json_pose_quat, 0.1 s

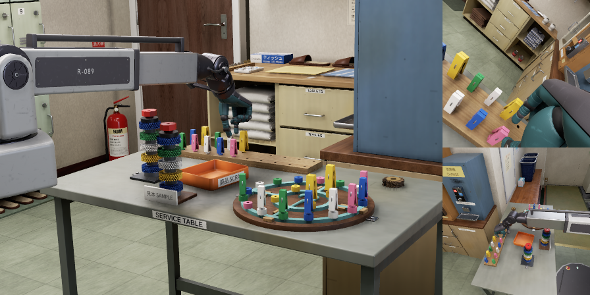R 809 170 95, 0 0 -100, 96 29 0, 8, tips 15 29 122, 15 67 122, 6 36 87, -9 31 78, -18 32 70. Base. Camera -477 -1365 542, 61 75 -24, 77 -63 -3
{"arm": {"position": [0.809, 0.170, 0.095], "rotation": [0.003, 0.594, 0.805, -0.001], "gripper": 0.008, "thumb": [0.015, 0.029, 0.122], "index": [0.015, 0.067, 0.122], "middle": [0.006, 0.036, 0.087], "ring": [-0.009, 0.031, 0.078], "little": [-0.018, 0.032, 0.070]}, "base": [0.000, 0.000, 0.000]}

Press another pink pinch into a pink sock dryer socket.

{"arm": {"position": [0.810, 0.172, 0.075], "rotation": [0.003, 0.594, 0.805, 0.000], "gripper": 0.003, "thumb": [0.015, 0.034, 0.122], "index": [0.015, 0.066, 0.123], "middle": [0.006, 0.036, 0.086], "little": [-0.018, 0.033, 0.071]}}
